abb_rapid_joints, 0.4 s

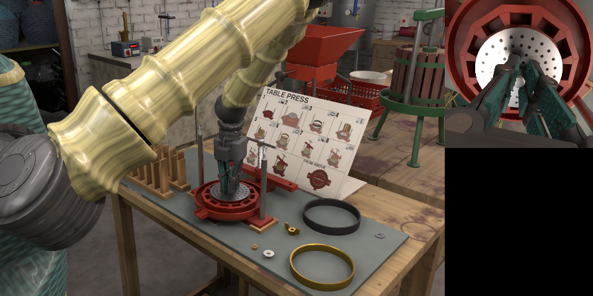R joints 128 24 31 112 -62 -44 54, 684 -135 92, -1 1 -100, 6 -100 -1, 11. Torso joints 632. Base. Camera -211 -692 652, 77 50 -39, 55 -84 0
MoveAbsJ [128.1,23.6,31.4,111.6,-61.8,-44.4,54.0], vmax, fine, tool0;
g_MoveTo 11.5;
Set_torso [632.5];
Set_base [0.0,0.0,0.0];

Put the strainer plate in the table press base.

MoveAbsJ [127.5,23.2,31.0,111.6,-62.2,-43.6,54.3], vmax, fine, tool0;
g_MoveTo 0.0;
